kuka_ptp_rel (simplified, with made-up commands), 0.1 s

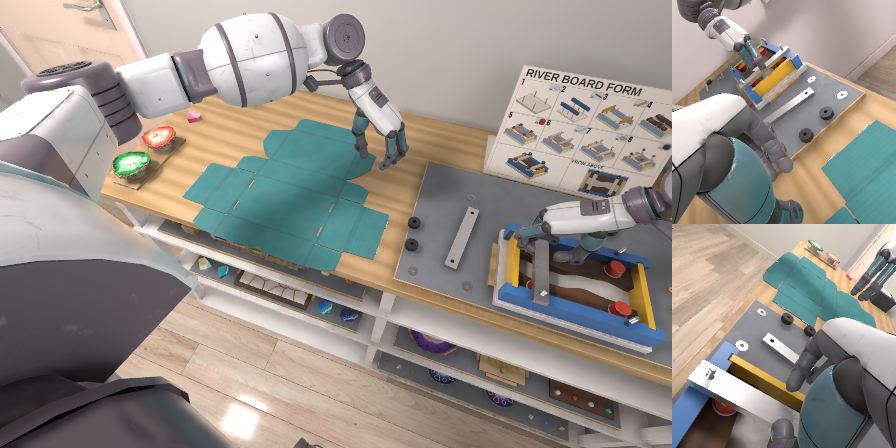R joints 55 38 -48 91 90 -83 -63, 628 -125 92, -2 2 -100, -21 98 2, 20, tips 24 30 133, 25 86 135, 9 55 83. L joints 67 57 -62 92 105 -72 -64, 641 280 145, 0 0 -100, 0 100 0, 34, tips 21 -31 154, 30 -85 155, 5 -85 155. Torso joints 555. Base. Camera 107 39 676, 49 32 -81, 55 -84 0

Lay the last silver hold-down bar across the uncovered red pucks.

R: PTP_REL {A1 0.29, A2 -1.05, A3 -0.78, A4 0.73, A5 -1.53, A6 1.33, A7 2.02}
R: GRIP(21.2)
R: SET_middle({middle_x 0.0, middle_y -0.7, middle_z 3.6})
L: PTP_REL {A1 0.00, A2 0.03, A3 0.01, A4 0.07, A5 -0.01, A6 0.01, A7 0.04}
L: GRIP(34.1)
